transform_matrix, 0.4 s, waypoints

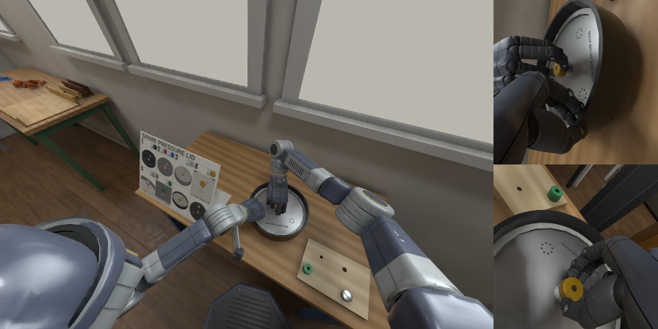R 455 -35 946, 0 0 -100, -99 -15 0, 25, tips 15 28 124, 23 67 125, 6 67 125, -10 41 64, -21 39 58. L 392 67 944, 36 21 -91, -50 87 0, 0, tips 16 -40 124, 25 -54 125, 7 -52 125, -10 -43 56, -22 -42 51. Base. Camera 111 19 1557, 65 15 -74, 23 -97 0
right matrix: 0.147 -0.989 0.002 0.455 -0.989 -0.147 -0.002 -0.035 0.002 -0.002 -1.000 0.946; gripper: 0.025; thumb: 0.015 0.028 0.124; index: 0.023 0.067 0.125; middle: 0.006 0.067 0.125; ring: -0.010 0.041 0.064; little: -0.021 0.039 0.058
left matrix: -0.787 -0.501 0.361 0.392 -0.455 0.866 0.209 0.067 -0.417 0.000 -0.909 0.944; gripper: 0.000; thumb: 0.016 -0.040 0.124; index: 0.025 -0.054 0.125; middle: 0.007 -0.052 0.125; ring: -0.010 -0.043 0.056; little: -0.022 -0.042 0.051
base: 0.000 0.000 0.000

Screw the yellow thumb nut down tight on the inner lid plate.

right matrix: -0.435 -0.900 0.007 0.454 -0.900 0.435 0.003 -0.034 -0.006 -0.006 -1.000 0.946; gripper: 0.010; thumb: 0.018 0.056 0.114; index: 0.021 0.053 0.121; middle: 0.005 0.053 0.120; ring: -0.010 0.041 0.059; little: -0.020 0.040 0.054
left matrix: -0.790 -0.493 0.365 0.392 -0.447 0.870 0.209 0.066 -0.420 0.002 -0.908 0.944; thumb: 0.018 -0.068 0.110; index: 0.022 -0.043 0.120; middle: 0.005 -0.039 0.118; ring: -0.011 -0.042 0.056; little: -0.021 -0.041 0.051
